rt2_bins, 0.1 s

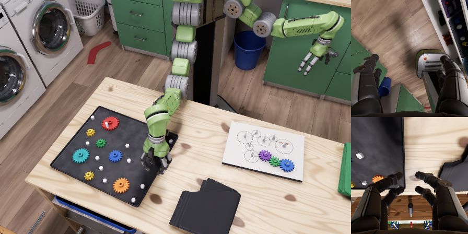R 478 -605 110, 15 -20 -97, 82 58 0, 26, tips 19 -21 147, 18 20 146, -18 20 146, -18 -21 146. L 397 349 97, 0 0 -100, 0 -100 0, 126, tips 18 74 147, 18 -74 147, -18 -74 147, -18 74 147. Base. Camera 1037 -808 1148, -55 30 -78, 52 85 -4

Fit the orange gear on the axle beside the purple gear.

0 121 111 128 128 128 125 203 128 128 128 128 128 128 128 128 128 128 128 128 128 128 128 128 128 128 0 128 128 128 128 128 128 128 128 128 128 128 128 128 128 128
